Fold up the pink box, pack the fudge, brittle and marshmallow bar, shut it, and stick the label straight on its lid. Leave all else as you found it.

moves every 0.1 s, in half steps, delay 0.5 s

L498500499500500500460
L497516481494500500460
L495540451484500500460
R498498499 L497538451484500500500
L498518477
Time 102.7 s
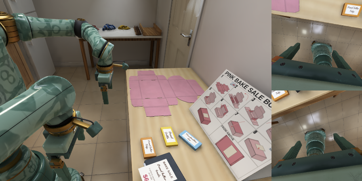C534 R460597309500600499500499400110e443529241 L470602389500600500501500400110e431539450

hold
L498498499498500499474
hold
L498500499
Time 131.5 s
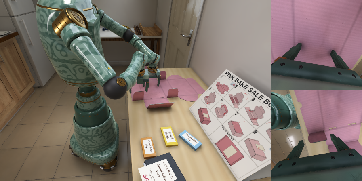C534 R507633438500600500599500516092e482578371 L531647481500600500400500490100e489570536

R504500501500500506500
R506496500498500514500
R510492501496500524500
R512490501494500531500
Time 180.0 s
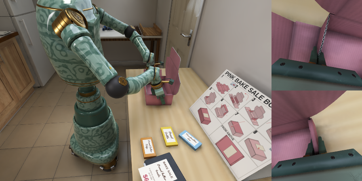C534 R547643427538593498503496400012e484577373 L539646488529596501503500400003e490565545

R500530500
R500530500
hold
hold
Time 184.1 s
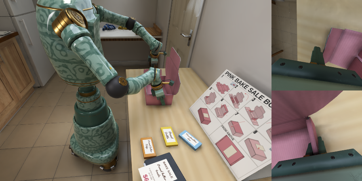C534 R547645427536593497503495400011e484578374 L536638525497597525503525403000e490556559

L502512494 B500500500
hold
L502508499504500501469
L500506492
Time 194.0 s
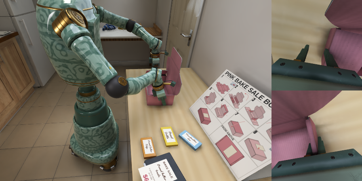C534 R549645427535594501503499400009e484578373 L539627500510599499503499400052e491553557

L510530447478496482500
L507536450488496484500
L505532458499496487500
L503520474502498492500
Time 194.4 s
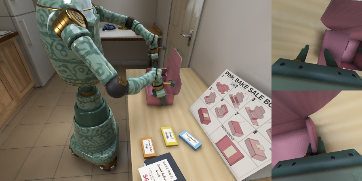C534 R549645427535594500503499400009e484578374 L541621497523596488503487401052e489554563

hold
hold
hold
L502518499516500500500
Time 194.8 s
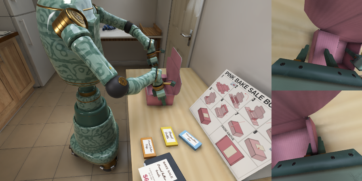C534 R549645427535594500503498400009e484578374 L542627486536591478503475403052e487561558

L505534495533500501500
L510538494533500501500
L513540497529500502500
L514536504
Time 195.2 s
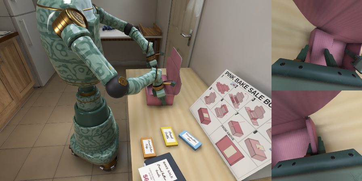C534 R549645427535594500503499400009e484578374 L542628484538590478503475403053e487562557

L514530508506500500495
L513526512
L510520515502500501488
L510516517504498499500
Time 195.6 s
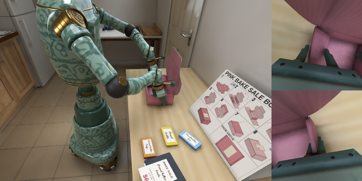C534 R549645427535594500503499400009e484578374 L544636483537593499503498400053e491564545

L510514523511498499500
L507510519
hold
hold
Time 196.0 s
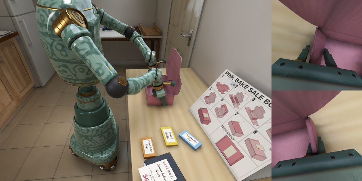C534 R549645427535594500503499400009e484578374 L546642485537593501502500400037e490566542

L505504505504500501473
hold
L505502505
hold
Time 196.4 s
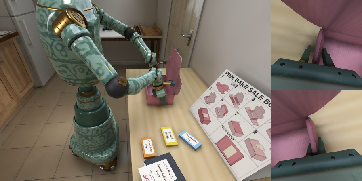C534 R549645427535594500503499400009e484578374 L547643487537593505503504400037e490566542

hold
L503502503
L503504503
L503506503
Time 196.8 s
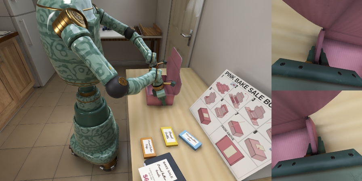C534 R549645427535594500503499400009e484578373 L547644488536593504502504400013e490566542

L503508503
L502508501
L502510501
L502514501
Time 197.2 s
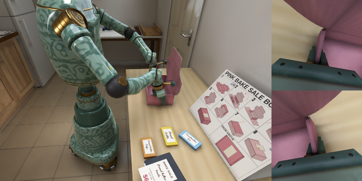C534 R549645427535594500503499400009e484578374 L547644488536593505503504400012e490566541

L502518501
L502524501
L502532501
L502532501
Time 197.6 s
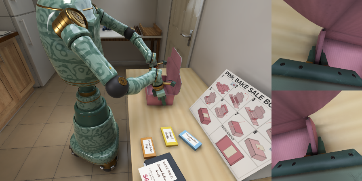C534 R549645427535594500503499400009e484578374 L547644488537593505503504400012e490567541

hold
hold
L502528501503500497500
Le499504489
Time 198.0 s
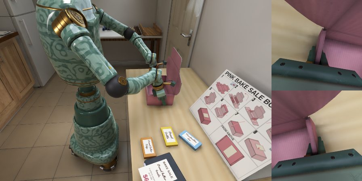C534 R549645427535594500503499400009e484578374 L547645488537593505503504400012e489567541

hold
hold
L502514501503500497516
L502494501
